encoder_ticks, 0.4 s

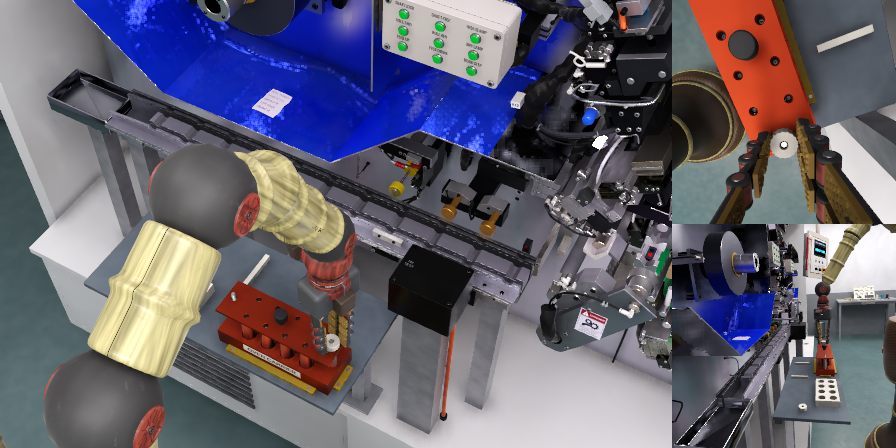R joints -20 13 40 96 1 31 110, 502 170 116, -1 0 -100, 100 -2 -1, 27. Torso joints 260. Base. Camera -29 -457 1428, 42 47 -78, 73 -68 -2
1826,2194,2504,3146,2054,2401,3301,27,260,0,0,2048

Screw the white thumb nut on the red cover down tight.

1824,2194,2504,3145,2050,2400,3914,0,260,0,0,2048
